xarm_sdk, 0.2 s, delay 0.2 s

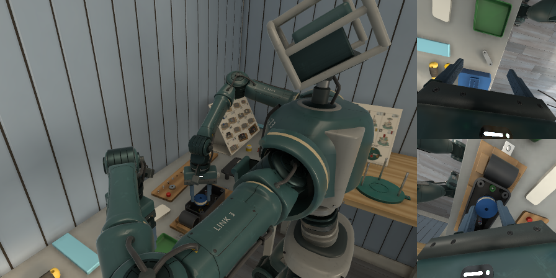R 343 61 933, -1 0 -100, 79 61 0, 46. L 327 366 1028, 0 0 -100, -100 -1 0, 99. Base. Camera -48 632 1494, 48 -76 -43, -84 -54 1
right.set_servo_cartesian([343.5, 61.4, 932.9, -179.8, -0.4, 127.8])
right.set_gripper_position(352)
left.set_servo_cartesian([327.4, 365.9, 1028.0, 179.8, -0.2, -89.7])
left.set_gripper_position(762)
base.move(0.0, 0.0, 0.0)

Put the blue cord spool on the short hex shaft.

right.set_servo_cartesian([343.5, 61.5, 926.0, -179.8, -0.4, 127.8])
right.set_gripper_position(275)
